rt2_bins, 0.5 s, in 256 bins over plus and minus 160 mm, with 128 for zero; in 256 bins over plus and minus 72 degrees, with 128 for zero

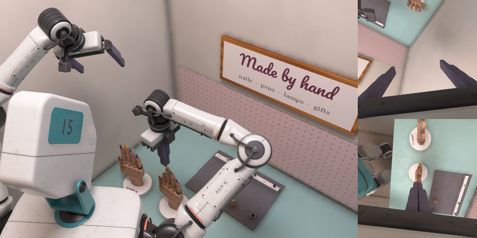R 352 -182 1088, 0 0 -100, 81 -58 0, 1. L 495 15 1379, 56 -10 -82, -5 99 -15, 128. Base. Camera -338 -342 1930, 73 11 -68, 9 -99 -6

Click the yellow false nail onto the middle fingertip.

0 129 127 116 128 128 128 255 128 128 128 128 128 128 0 128 128 128
